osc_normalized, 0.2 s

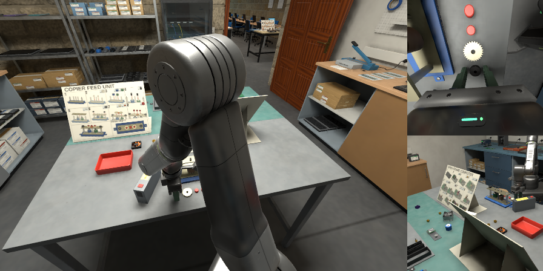R 199 364 16, 0 0 -100, -71 -71 0, 38. Base. Camera -97 48 624, 67 42 -61, 53 -85 0

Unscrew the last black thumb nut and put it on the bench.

[0.003, 0.001, 0.171, -0.002, 0.000, -0.153, 0.31, 0.000, 0.000, 0.000]
